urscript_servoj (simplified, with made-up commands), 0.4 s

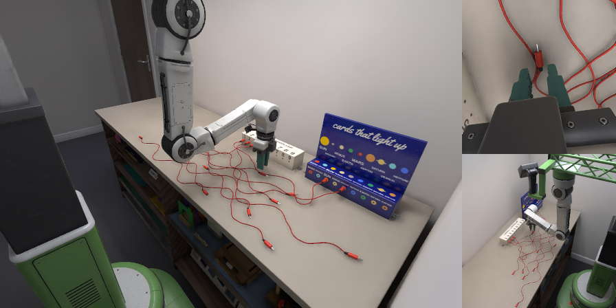R joints 7 -11 -3 118 0 -107 72, 613 -82 51, 0 1 -100, -97 -23 0, 25. Torso joints 585. Base. Camera -31 -629 576, 57 66 -50, 76 -65 0
servoj([0.1303, -0.1996, -0.0547, 2.0680, -0.0053, -1.8700, 1.2598])
rq_move(188)
set_torso([0.585])
set_base([0.000, 0.000, 0.0000])

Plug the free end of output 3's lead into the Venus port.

servoj([0.1354, -0.2058, -0.0608, 2.0491, -0.0141, -1.8419, 1.3115])
set_base([0.000, 0.000, -0.0001])
